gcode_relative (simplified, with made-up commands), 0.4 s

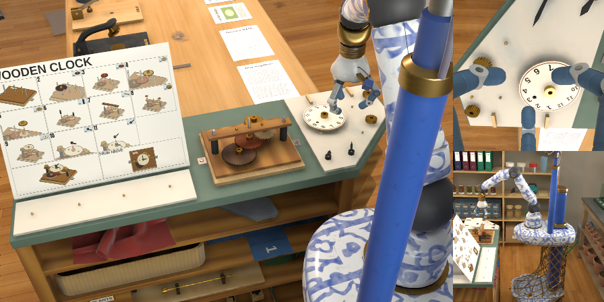R 495 -89 991, -2 -2 -100, 53 85 -2, 56, tips 0 -36 137, 31 18 138, -31 18 137. Base. Camera -460 483 1788, 73 -19 -65, -29 -95 -5

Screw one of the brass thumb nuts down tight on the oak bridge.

G91 G1 X-2.3 Y-65.4 Z-30.1 A0.9 B-0.2 C12.3 S55.1
